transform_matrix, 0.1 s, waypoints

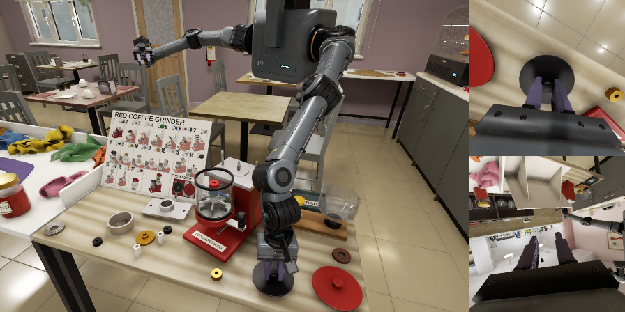R 392 -584 1172, 39 86 -34, -91 41 1, 34. L 599 455 766, 0 0 -100, 71 -71 0, 23. Base. Camera 975 696 1344, -61 -64 -47, -73 69 1
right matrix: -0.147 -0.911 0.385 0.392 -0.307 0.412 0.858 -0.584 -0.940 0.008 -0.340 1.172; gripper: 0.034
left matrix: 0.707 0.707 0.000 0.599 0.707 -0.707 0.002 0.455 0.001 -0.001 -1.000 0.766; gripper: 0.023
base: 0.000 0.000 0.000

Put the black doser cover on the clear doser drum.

right matrix: -0.147 -0.911 0.385 0.392 -0.307 0.412 0.858 -0.583 -0.940 0.008 -0.340 1.171
left matrix: 0.708 0.707 0.001 0.599 0.707 -0.708 0.002 0.455 0.002 -0.001 -1.000 0.774; gripper: 0.017
base: 0.000 0.000 -0.001
